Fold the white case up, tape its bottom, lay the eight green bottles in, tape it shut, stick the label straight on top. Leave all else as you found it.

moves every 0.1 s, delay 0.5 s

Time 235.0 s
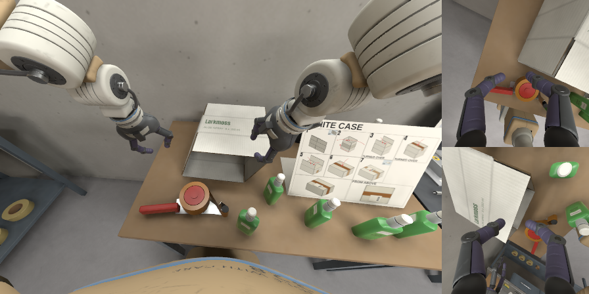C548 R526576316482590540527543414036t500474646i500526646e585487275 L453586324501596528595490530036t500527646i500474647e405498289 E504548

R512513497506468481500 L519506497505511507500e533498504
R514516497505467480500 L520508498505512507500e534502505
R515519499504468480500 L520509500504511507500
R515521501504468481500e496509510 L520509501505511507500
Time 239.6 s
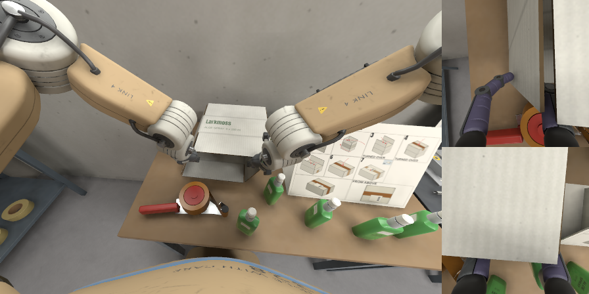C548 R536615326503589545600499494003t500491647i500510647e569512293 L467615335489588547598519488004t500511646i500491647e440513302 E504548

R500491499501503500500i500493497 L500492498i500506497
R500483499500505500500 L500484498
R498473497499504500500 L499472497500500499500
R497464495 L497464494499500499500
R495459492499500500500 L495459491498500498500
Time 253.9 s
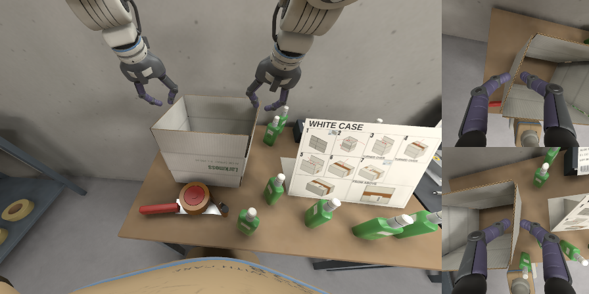C548 R531559342496593537593517467016t500483646i500516647e575488278 L458559347507594533598486517016t500517646i500484647e412490286 E504548

R506501498496515510500 L494501500494485492500
R506502498496515510500 L495502501494485492500
R506503498496515510500 L495503501495484491500
R505505499495515510500 L496504501495484491500
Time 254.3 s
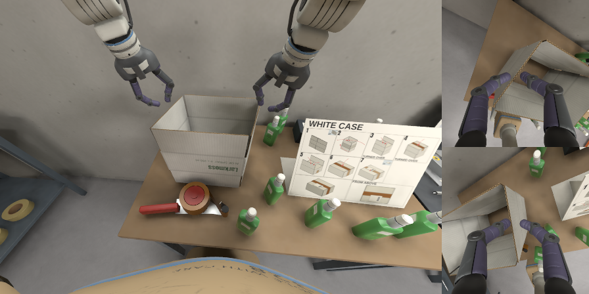C548 R534559342489594533579529446016t500483646i500516647e582491279 L455559347513595528588476540016t500517646i500484647e410492287 E504548

R504505499495516510500 L495505501494485492500
R503506499495515509500e509508502 L495506501494485492500
R503507499495515509500 L496506501495485491500
R502507499495515509500 L496507501495485491500
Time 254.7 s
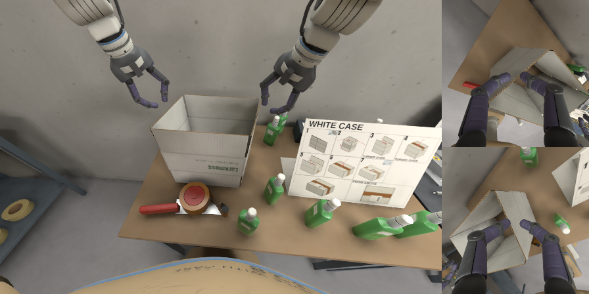C548 R536560341482593531561535429016t500483646i500516647e588494280 L453560348519595523574471561016t500517646i500484647e406496288 E504548

R501508499495515509500 L496508501494485491500
R501510499494515510500 L497508501494484491500
R500511500494516510500 L498509501495484492500
R500511500494516509500 L499510501495485492500
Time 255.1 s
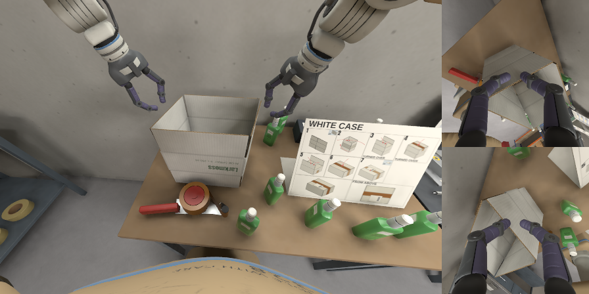C548 R538563342476593529538537415016t500483646i500516647e593498281 L451562349526594520554468578016t500517646i500484647e402500289 E504548

R499512500494515509500 L499513502494485491500
R491510501496511507500 L508512501496488493500
R477506502498506504500 L522508498
R468505501 L532505495500499499500
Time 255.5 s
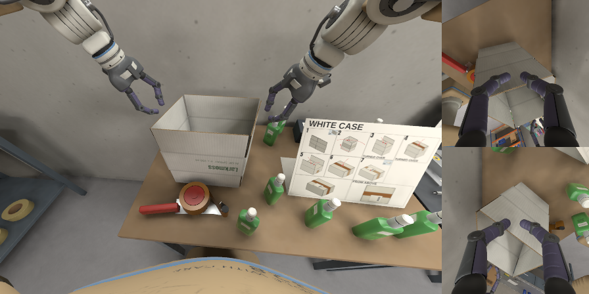C548 R538567342470591528513533406016t500483646i500516647e598503283 L450566350534592519530470590016t500517646i500484647e397506290 E504548

R468507501 L532507495
R470511501 L531511495e517502510
R472515501500500500500t500501500 L529515496500500500500
R475519501500500498500i500501500 L526519496500499502500
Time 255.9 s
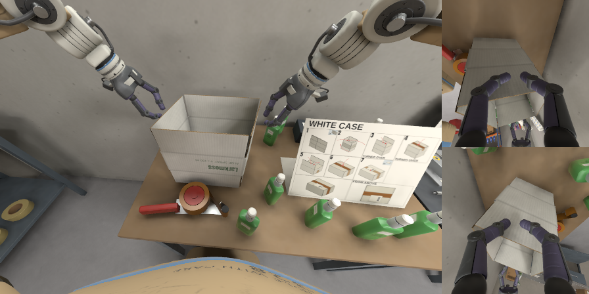C548 R535571343465590527491526404016t500483646i500516647e597508286 L452571351539590520510474596016t500517646i500484647e395511291 E504548

R478522501500501495500i500503501 L523523496501499505500i500496502
R482524501500502493500i500505502 L518525497501499506500i500495502
R487528499500502493500i500506502 L514528497501498507500i500494503
R495529499500502491500i500507503 L507529498501497509500i500492504
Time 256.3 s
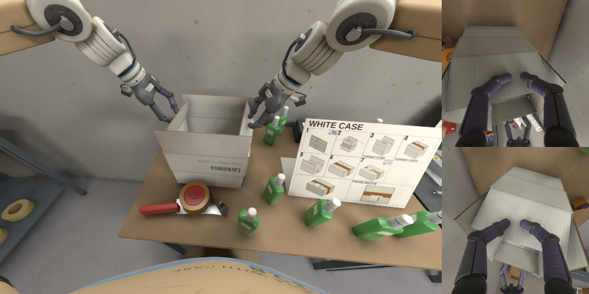C548 R522575344465590527490525404014t500483646i500514646e587510290 L464575350539590520509474596013t500517646i500487645e401512295 E504548

R501531498499503488500i500509504 L501530498502497512500i500491504
R506528498499504486500i500509504 L495529499502497514500i500491504
R511526497499504486500i500509504 L489526499502497515500i500491503
R516521497500503489500i500509503 L485521499501497512500i500491503
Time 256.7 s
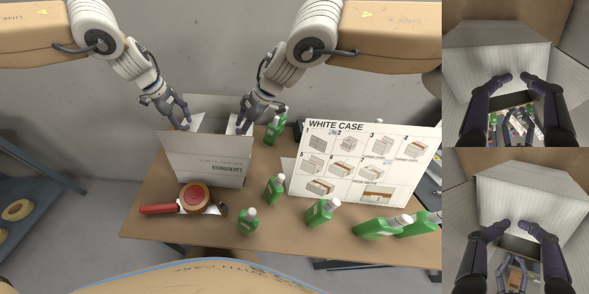C548 R514585345473592527490525404011t500484646i500511644e575513293 L472585350533592521509475596011t500517646i500489644e409515300 E504548

R519516497500501493500 L482517500501498507500i500492502
R517511497500500496500 L484511500501499504500
R510505497500500498500 L491505499
Ri500503501 Li500497500
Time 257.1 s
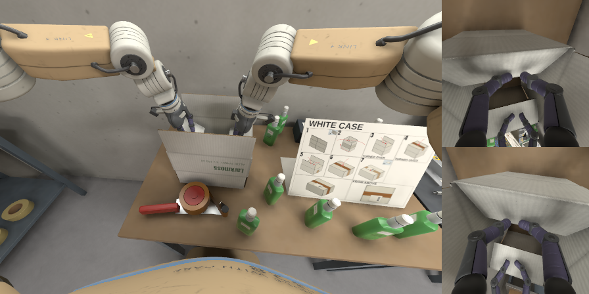C548 R515597345490596526490525404014t500484646i500514646e563517294 L472597349516596524509474596015t500517646i500485647e419517303 E504548

Li500499500
Ri500502500
Ri500501500 Li500501500
Li500502499
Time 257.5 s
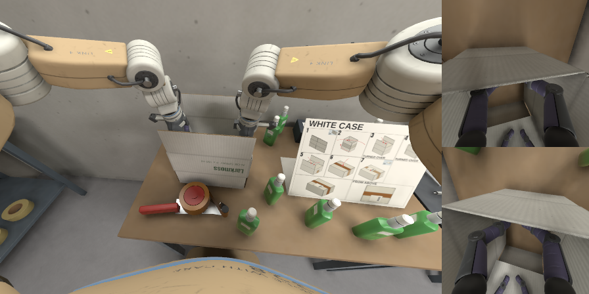C548 R521603344498597526491526404019t500484646i500519648e563519295 L466603350507596525509474596020t500517646i500480648e419519303 E504548

Ri500500499 Li500502499
R495494499500500502500i500499500 L506493498500500498500i500503499
R485485500501499505500i500499500 L516485497499501495500
R481476501501497509500i500499500 L519475497499503491500i500503499
R484469500502496514500i500498500e520488498 L517468497499504486500i500503499
R491472499502496513500 L511472498499504487500
R497484499501498508500i500499500 L505485498i500502500
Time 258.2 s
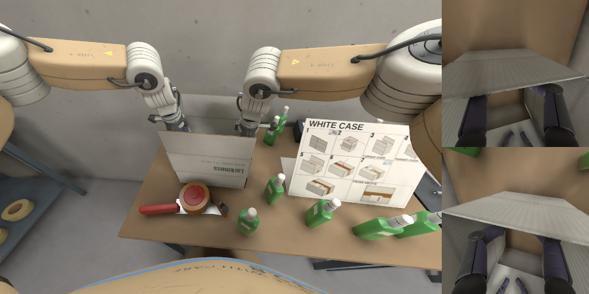C548 R521603344499597526491526404018t500484646i500519647e563519295 L466603350506596525509474596019t500517646i500481647e419519303 E504548

R500495499 L502495499
L501498500500500499500
hold
Ri500500499 L500499498i500499500
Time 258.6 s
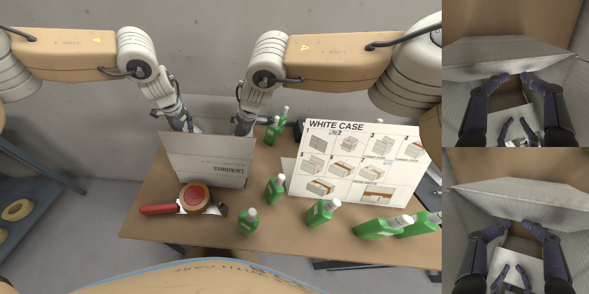C548 R514593345484595527491526404017t500484646i500517647e569515294 L473593349522595524509474596016t500517646i500484646e414516301 E504548

R501488498500499502500 L500488498500501498500
R503469498500498505500 L499469498499501495500
R505454498501498507500 L497453499499502494500
R507448497501499506500i500500501 L495447499500502494500
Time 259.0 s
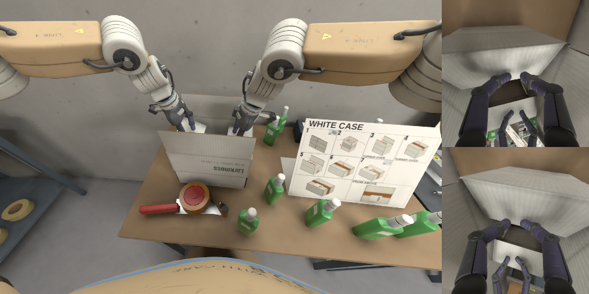C548 R513591345479594527490526404016t500484646i500516647e571514294 L474591349526594523509474596015t500517646i500485646e413516301 E504548

R507457498500499504500 L495457499500501496500e497480490
R503478498 L497479498
R501494499 L500494499
hold
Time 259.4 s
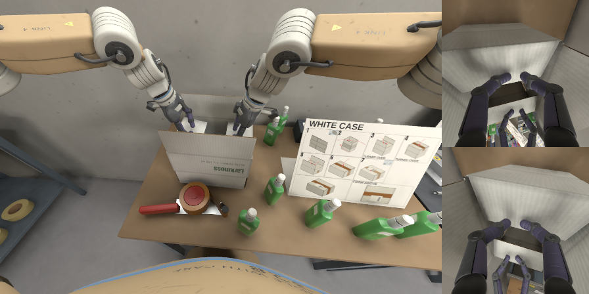C548 R514583345475593527491526404016t500484646i500516646e575510291 L473583349530593522509474596015t500517646i500485646e410512298 E504548

hold
hold
hold
L500498498
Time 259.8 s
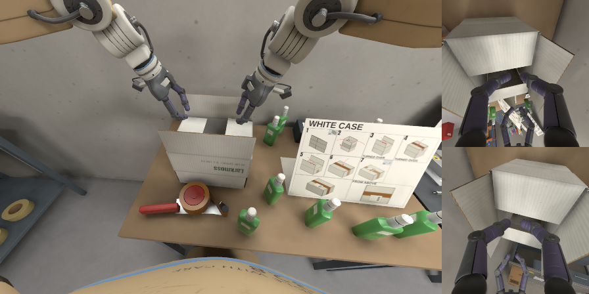C548 R515569345470591527491526404016t500484646i500516647e577505290 L472570349535591521509474596015t500517646i500485646e408507296 E504548

R501498498 L500499498
hold
hold
hold
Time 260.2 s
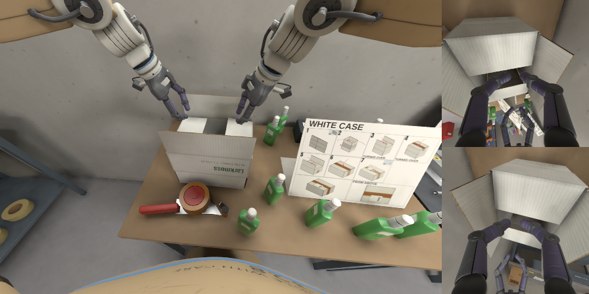C548 R515570344470591527491526404016t500484646i500516647e578505289 L472570349535591521509474596015t500517646i500485646e408507296 E504548

R498493508 L503494492502504500500
R496486518501499500500 L506488485504508500500
R494484520504494498500 L509483479506511501500
R494486516508488496500 L512481475507514502500
R495487515510485495500 L514482473507515502500
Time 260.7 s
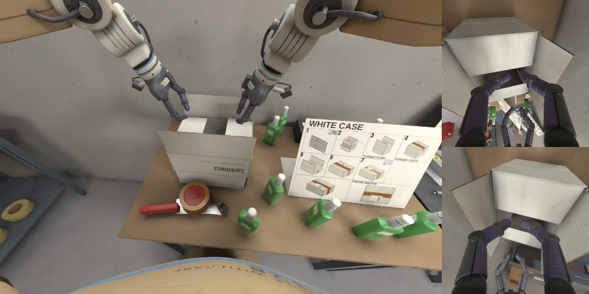C548 R515569344470591527491526404016t500484646i500516647e578505289 L472570349535591521509474596015t500517646i500485646e408507296 E504548

R495487516511484495500 L515483474507515502500
R495488516511484495500 L515485476508516502500
R495490514510485495500 L514487477508516502500
R495491513510485495500 L515488478508516501500
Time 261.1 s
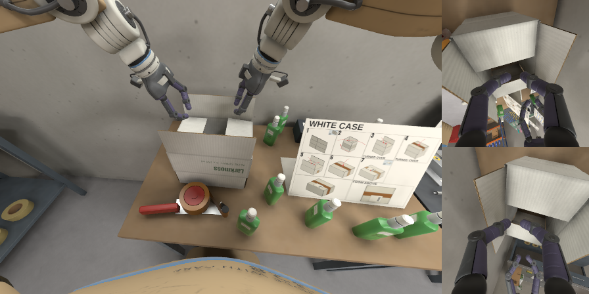C548 R513564352470591529500530405016t500484646i500516647e569503288 L475564342537590523524467591015t500517646i500485646e406503293 E504548

R495491512510485495500 L514491479507515501500
R495492512510484495500 L514493480507516502500
R494493512511484495500 L514494480508516502500
R494494511511485495500 L513496481508516502500
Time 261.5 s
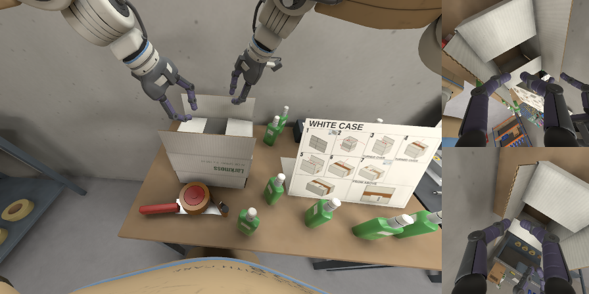C548 R510560360469589535525543413016t500484646i500516647e562502287 L481558332540588525545457579015t500517646i500485646e405500290 E504548

R494496510510485495500 L512498483507515501500
R495497509510484495500 L511500484507515501500
R495499508510484495500 L510502486508516502500e500499499
R495501507510485495500 L509504487508516502500
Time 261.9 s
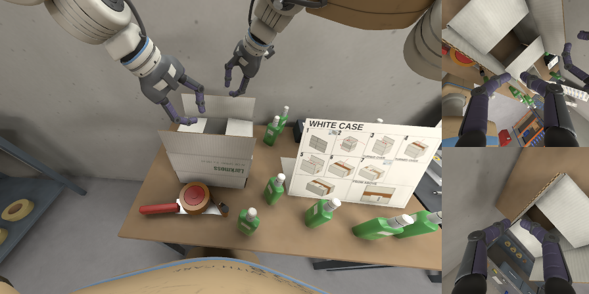C548 R507557366467586540547551428016t500484646i500516647e558502287 L487555324543586526562451561015t500517646i500485646e405498289 E504548

R495503506511484495500 L507505487508516502500
R495505505510484495500 L505507489508515501500
R496507504510484495500 L504509491508515501500
R496509503510485495500 L501512492508516502500
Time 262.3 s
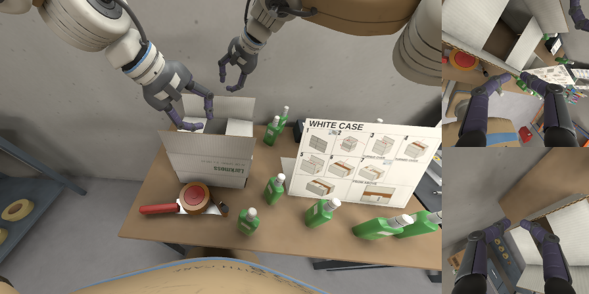C548 R504556371464583544566555449016t500484646i500516647e556504287 L491555318547585525575447540015t500517646i500485646e405497288 E504548

R497510502510485495500 L500513493508516502500
R497513501510484495500 L497515495508515502500
R497517500510484495500 L495517496508515502500
R497520499510484495500e510515508 L493519498508516502500
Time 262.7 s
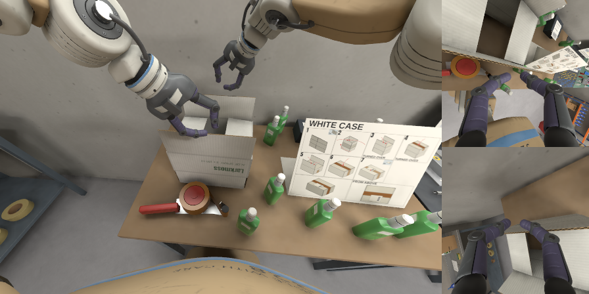C548 R502558374460579546579555474016t500484646i500516647e557505288 L493559314551583524582445516015t500517646i500485646e404498289 E504548

R499518496509485496500e512513508 L492518501507514501500
R499510483505490497500e516500502 L496510513505509501500
R498499470501497499500 L501500525
R498496464497500501500 L504498528
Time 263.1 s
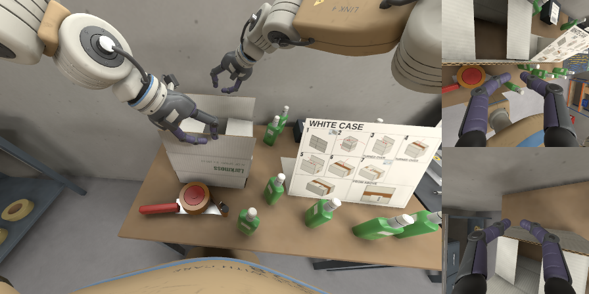C548 R499564375456576548586550501016t500484646i500516647e560507290 L492565312553582522584447490015t500517646i500485646e401503291 E504548

R498502464495500501500 L504502528
R497511467494500500500t500499500 L504508527
R496518470494499500500 L504513525i500497501
R498521476495499501500 L503517520i500494503
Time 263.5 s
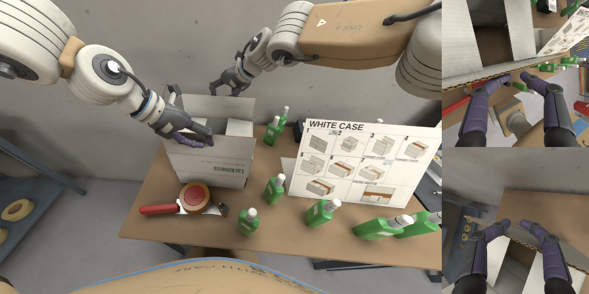C548 R498569369452574548587546517016t500484646i500516647e567507290 L490571317555581520583450475016t500517646i500484646e399508292 E504548

R499523482496500501500i500499499 L503521516i500491504
R499522487497500500500 L503521512i500488505
R499520490 L502520508500500500500i500485506e506511506
R500517493 L501517504i500484507e503508504
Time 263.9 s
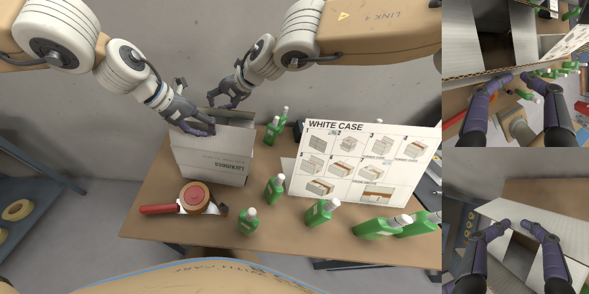C548 R497573357452576543587547514017t500483646i500517647e572504290 L491573329555581520583450475009t500517646i500491643e401512296 E504548

R500513494i500503501 L500514502i500482507
R500511496 L499512501i500481506
R500510498i500505502 L499511499i500480506
Ri500506502 L499507499i500480505
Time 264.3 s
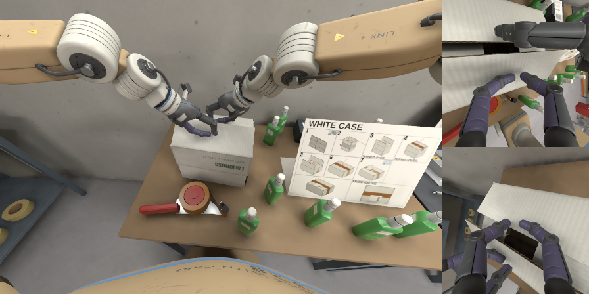C548 R496581352451577541587548513014t500483646i500514646e573507291 L492581334555581520583450474008t500517646i500492643e403516298 E504548

R501500499 L499500498i500479505
R501487502i500508503 L498488495i500479505
R501473506i500508503 L498475490i500479504
R502463510501500500500i500508503 L498465485
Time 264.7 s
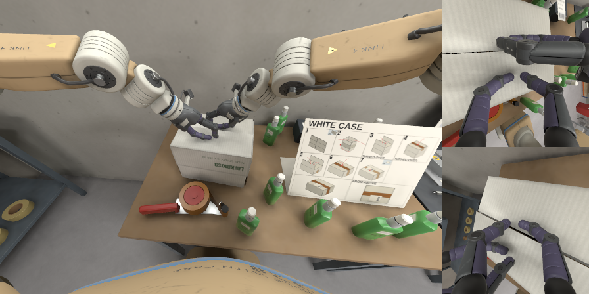C548 R496585351451577541587548513013t500483646i500512645e573509292 L492585336556581521582450474011t500517646i500489646e403518299 E504548

R503460510502500500500 L497462484i500490501
R512455509502500500500 L490457487i500496500
R519454506502500500500i500501500 L484455490i500508499
R515468503i500496499 L487469494i500513497
